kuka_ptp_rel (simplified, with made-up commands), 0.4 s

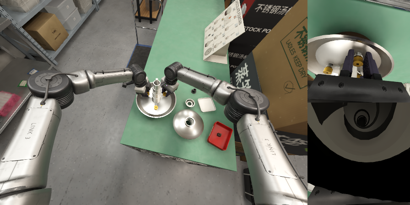R joints 75 14 -97 63 93 -75 -91, 595 -52 89, -14 12 -98, 65 76 0, 24. L joints 83 21 -111 75 99 -58 -49, 583 77 90, -4 -19 -98, 98 -18 0, 24. Torso joints 468. Base. Camera 221 4 715, 43 3 -90, 6 -100 0

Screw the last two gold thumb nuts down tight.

R: PTP_REL {A1 -0.06, A2 5.47, A3 -0.95, A4 11.23, A5 -7.01, A6 8.61, A7 53.53}
R: GRIP(0.0)
L: PTP_REL {A1 -2.06, A2 -5.69, A3 2.89, A4 -10.76, A5 2.87, A6 -11.55, A7 -51.33}
L: GRIP(0.0)
